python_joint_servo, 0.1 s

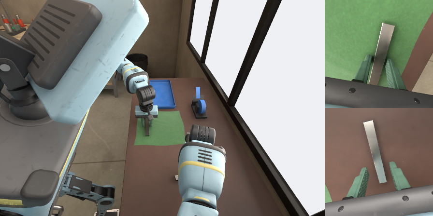R joints 116 7 -95 79 -90 86 -118, 521 15 52, -1 -1 -100, 16 -99 1, 44. L joints 109 74 -97 136 78 -82 -28, 348 308 13, 0 0 -100, -100 1 0, 30. Torso joints 402. Base. Camera 364 -272 634, 8 75 -65, 100 -8 3
right.servo_j([2.029, 0.127, -1.651, 1.379, -1.566, 1.495, -2.053])
right.gripper.move(0.044)
left.servo_j([1.903, 1.289, -1.688, 2.366, 1.360, -1.424, -0.487])
left.gripper.move(0.030)
torso.move(0.402)
base.move(0.000, 0.000, 0.000)

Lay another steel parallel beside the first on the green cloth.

right.servo_j([2.024, 0.121, -1.653, 1.383, -1.569, 1.490, -2.042])
left.servo_j([1.900, 1.289, -1.690, 2.365, 1.357, -1.422, -0.487])
